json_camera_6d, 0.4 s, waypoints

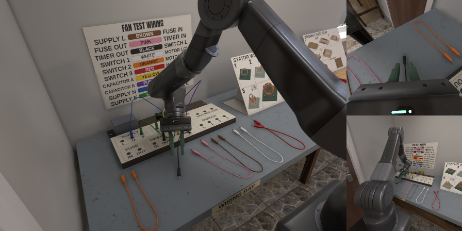R 15 128 684, 6 98 -19, -100 7 5, 24. Base. Camera 1335, -9 -87 -49
{"arm": {"position": [0.015, 0.128, 0.684], "rotation": [-0.059, -0.186, -0.981, -0.996, 0.072, 0.047], "gripper": 0.024}, "base": [0.000, 0.000, 0.000]}

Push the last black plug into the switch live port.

{"arm": {"position": [0.018, 0.186, 0.678], "rotation": [-0.052, -0.191, -0.980, -0.996, 0.075, 0.038], "gripper": 0.024}, "base": [0.000, 0.000, 0.000]}
